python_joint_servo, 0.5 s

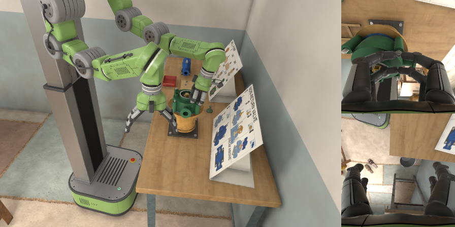R joints 24 -22 92 47 111 158 71, 445 -361 307, 0 -1 -100, 96 28 0, 126, tips 18 -82 142, 18 82 142, -18 82 142, -18 -82 142. L joints -23 35 32 28 137 135 -107, 556 -37 215, -22 -4 -97, 16 -99 1, 8, tips 18 12 130, 18 -11 130, -18 -8 128, -18 7 128. Torso joints 828. Base. Camera 619 -923 836, -15 77 -62, 97 23 5
right.servo_j([0.414, -0.383, 1.603, 0.818, 1.930, 2.758, 1.243])
right.gripper.move(0.126)
right.move_thumb(0.018, -0.082, 0.142)
right.move_index(0.018, 0.082, 0.142)
right.move_middle(-0.018, 0.082, 0.142)
right.move_ring(-0.018, -0.082, 0.142)
left.servo_j([-0.397, 0.618, 0.560, 0.496, 2.391, 2.360, -1.870])
left.gripper.move(0.008)
left.move_thumb(0.018, 0.012, 0.130)
left.move_index(0.018, -0.011, 0.130)
left.move_middle(-0.018, -0.008, 0.128)
left.move_ring(-0.018, 0.007, 0.128)
torso.move(0.828)
base.move(0.000, 0.000, 0.000)

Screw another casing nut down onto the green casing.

right.servo_j([0.413, -0.385, 1.606, 0.817, 1.929, 2.760, 1.243])
right.move_thumb(0.018, -0.083, 0.141)
left.servo_j([-0.449, 0.648, 0.664, 0.273, 2.279, 2.265, -2.627])
left.gripper.move(0.000)
left.move_thumb(0.018, 0.008, 0.128)
left.move_index(0.018, -0.005, 0.127)
left.move_middle(-0.018, -0.005, 0.127)
left.move_ring(-0.018, 0.004, 0.127)
